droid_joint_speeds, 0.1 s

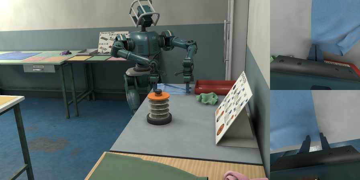R joints 93 19 -111 84 95 -71 3, 495 -69 21, 0 0 -100, 87 -50 0, 32. L joints 88 17 -105 52 98 -76 -86, 603 147 23, 0 -1 -100, -86 52 -1, 2. Torso joints 323. Base. Camera 2468 -714 712, -92 23 -31, 26 96 -6

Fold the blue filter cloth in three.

[-0.05, -0.02, -0.01, -0.03, -0.03, 0.03, 0.00, 0.71, 0.00, 0.00, 0.00, 0.00, 0.00, 0.00, 0.00, 0.97, 0.000, 0.000, 0.000, 0.00]
